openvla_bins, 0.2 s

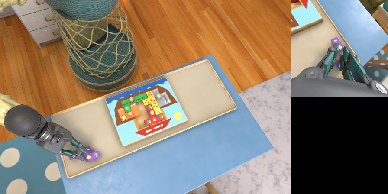R -233 195 769, 47 56 68, -44 82 -37, 15. Camera 1694, 4 -39 -92

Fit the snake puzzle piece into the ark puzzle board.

140 113 114 126 136 147 0
